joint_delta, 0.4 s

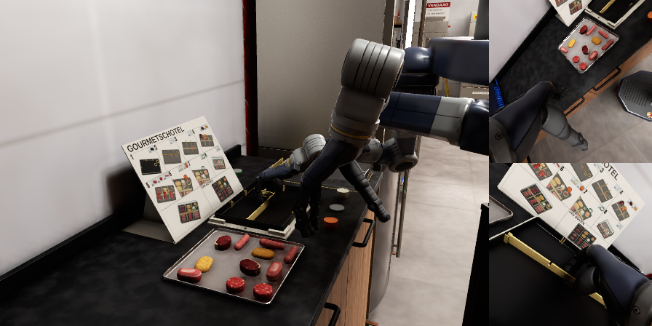R joints 106 42 -107 114 7 -61 47, 434 -385 32, 17 -8 -98, 87 -46 19, 13, tips 15 33 124, 23 61 125, 6 61 126, -10 41 65, -21 39 58. L joints -44 95 67 110 -88 -112 -99, 380 231 262, -30 22 -93, -76 53 37, 96, tips 15 12 123, 21 -106 124, 4 -106 125, -13 -107 122, -28 -104 102. Torso joints 670. Base. Camera 567 792 549, -5 -95 -31, -100 6 -3

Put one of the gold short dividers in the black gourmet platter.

R458570550532568459524499t500501500i500499500m500500500r500499501l500500501 L500500500500500500500500 B500500500
